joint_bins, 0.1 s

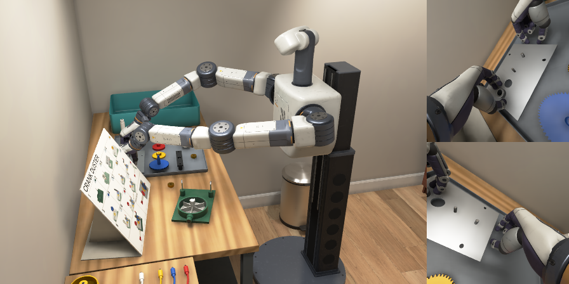R joints 95 40 -116 65 85 -36 39, 739 -308 18, 1 10 -99, 100 -7 1, 12, tips 15 28 124, 15 66 125, 6 44 75, -10 40 66, -21 39 60. L joints 82 -15 -79 19 77 -46 -3, 751 -123 35, 5 -3 -100, -81 58 -6, 33, tips 15 -22 124, 24 -70 125, 6 -70 125, -10 -40 66, -21 -39 60. Torso joints 612. Base. Camera 677 1453 926, -16 -88 -45, -98 20 -2

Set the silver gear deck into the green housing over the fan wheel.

128 128 128 128 128 128 128 32 128 128 128 128 128 128 128 128 128 128 128 128 128 128 128 128 128 128 128 128 128 128 47 128 120 126 128 132 128 128 132 127 128 128 127 128 128 127 128 128 128 128
